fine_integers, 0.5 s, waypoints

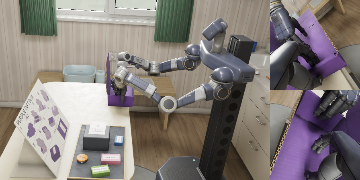R 538 -175 857, 1 0 -100, 42 91 0, 51, tips 15 14 124, 24 79 125, 6 80 125, -10 40 66, -22 39 60. L 547 -27 887, 0 0 -100, 19 98 0, 25, tips 15 -28 123, 23 -68 125, 6 -68 125, -10 -41 63, -22 -40 57. Base. Camera 864 1623 1747, -21 -88 -43, -98 20 7
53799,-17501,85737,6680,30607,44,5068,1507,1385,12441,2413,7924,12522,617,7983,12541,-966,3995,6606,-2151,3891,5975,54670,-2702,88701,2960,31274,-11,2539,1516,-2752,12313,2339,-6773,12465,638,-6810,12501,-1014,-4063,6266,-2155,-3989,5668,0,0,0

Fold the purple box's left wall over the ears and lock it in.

53773,-17564,84120,6692,30709,126,3534,1407,2086,12341,2311,7915,12520,597,7815,12617,-972,4000,6538,-2136,3898,5975,54894,-2299,88700,2955,31280,-375,579,1458,-3217,12331,2272,-6104,12427,647,-6211,12357,-1045,-4113,6274,-2124,-3991,5655,11,-21,-1
